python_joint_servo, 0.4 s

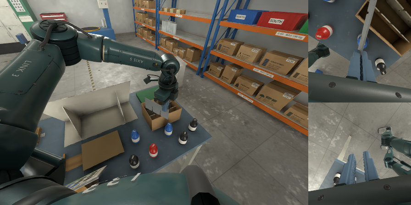R joints 113 83 -94 124 -77 104 -47, 331 -349 320, 1 0 -100, -100 0 -1, 16. L joints 106 24 -113 93 -75 73 -45, 473 84 211, 0 -1 -100, 94 -33 0, 2. Torso joints 455. Base. Head 17 43. Camera 108 25 588, 70 22 -68, 29 -96 0
right.servo_j([1.977, 1.443, -1.644, 2.170, -1.342, 1.809, -0.819])
right.gripper.move(0.016)
left.servo_j([1.847, 0.416, -1.975, 1.629, -1.318, 1.268, -0.785])
left.gripper.move(0.002)
torso.move(0.455)
base.move(0.000, 0.000, 0.000)
head.move(0.299, 0.749)

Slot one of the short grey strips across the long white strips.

right.servo_j([1.976, 1.442, -1.644, 2.168, -1.343, 1.808, -0.820])
left.servo_j([1.835, 0.400, -1.971, 1.576, -1.311, 1.278, -0.818])
left.gripper.move(0.003)
head.move(0.298, 0.749)
